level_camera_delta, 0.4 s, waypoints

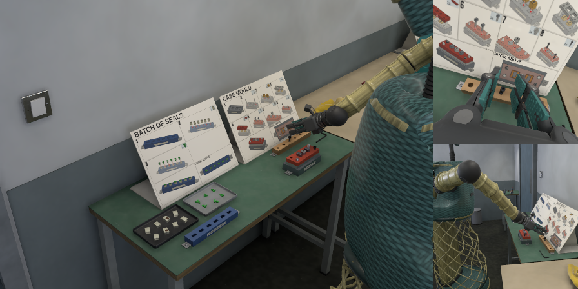R 341 956 1792, -60 55 59, 70 0 72, 32. Base. Camera 1058, 0 50 86, 100 0 0

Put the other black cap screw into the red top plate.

R495509507500500500500 B500500500
